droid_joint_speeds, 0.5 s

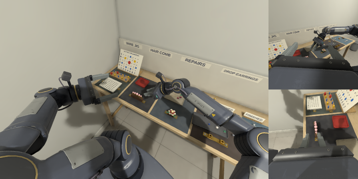R joints -14 78 67 71 128 -50 -30, 399 315 137, -16 71 -68, 98 22 0, 28. L joints 39 -40 -46 126 51 89 59, 183 367 320, 95 -30 -10, -32 -94 -12, 110. Torso joints 481. Base. Camera 27 58 644, 48 49 -73, 71 -70 0

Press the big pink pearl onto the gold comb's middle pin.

[0.01, -0.01, 0.00, 0.01, 0.00, 0.00, 0.00, 0.74, 0.00, 0.00, 0.00, 0.00, 0.00, 0.00, 0.00, 0.00, 0.000, 0.000, 0.000, 0.000]
